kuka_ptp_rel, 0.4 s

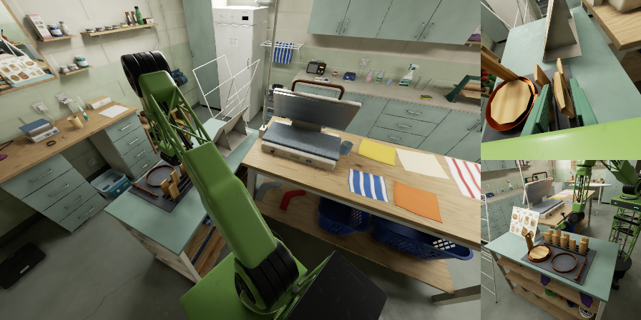R joints 3 56 116 71 -51 -10, 847 -215 169, 31 -75 -59, -92 -39 0, 32. Torso joints 887. Base. Camera 2 141 952, 54 -47 -70, -66 -75 0

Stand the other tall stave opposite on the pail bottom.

PTP_REL {A1 -0.06, A2 0.13, A3 -0.10, A4 0.09, A5 -0.06, A6 0.01}
GRIP(8.1)
